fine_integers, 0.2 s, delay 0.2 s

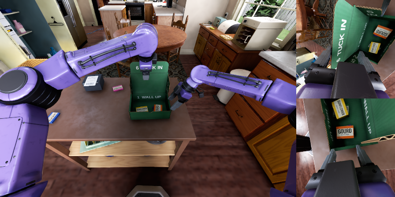R 552 -121 883, -3 46 -89, 100 5 0, 66. L 618 29 1058, 54 3 -84, -84 -5 -54, 84. Base. Head 2 46. Camera 126 2 1351, 70 2 -71, 3 -100 0
55232,-12110,88294,-18955,-19999,-4591,6591,61771,2926,105767,-19471,18281,-5403,8425,0,0,0,305,7993

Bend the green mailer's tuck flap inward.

55242,-11986,86403,-19024,-20220,-4347,6621,62152,2931,105562,-19514,18214,-5394,4713,1,0,4,303,7988
